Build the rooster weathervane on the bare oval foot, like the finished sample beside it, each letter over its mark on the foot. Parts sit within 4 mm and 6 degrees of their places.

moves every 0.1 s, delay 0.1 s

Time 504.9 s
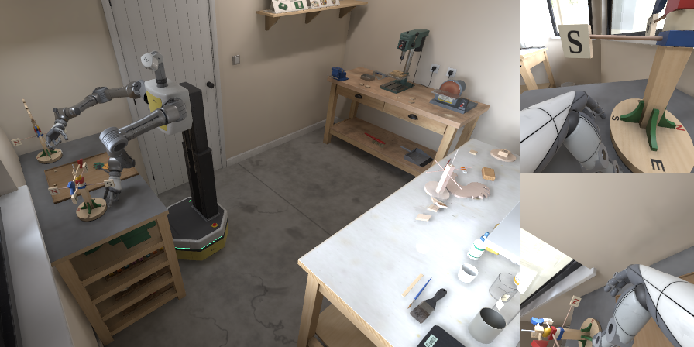C536 R201733644565528429425539446076t511505634i526596635m507597636r489543571e218712779 L276799588456582463436501577060t510501634i516397635m507453580r489457571e318693586

L495500495
L496500495
L497500496
L498499497
L497499497
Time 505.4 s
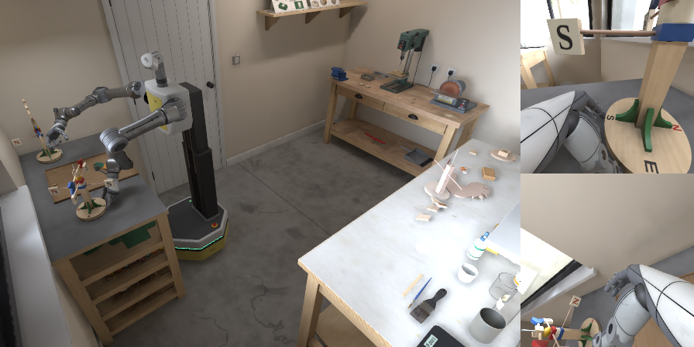C536 R201733644565528429425539446076t511505634i526596635m507597636r489543571e218712779 L274799586456582463436500577061t510502634i516396635m507453580r489457571e318693586

L496500496
L495500494
L494499493t500499500
L492499491
L490499491
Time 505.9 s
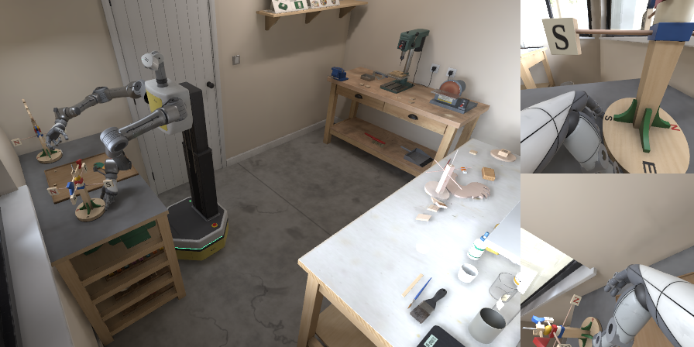C536 R202732645565528429425539446076t511505634i526596635m507597636r489543571e218712778 L272799584456582463436501577063t510503634i515396635m507453580r489457571e317693587

L490499490
L490499490t500496500i502503501
L490499490t501495500
L490499490t501494501i503504501
L491499490
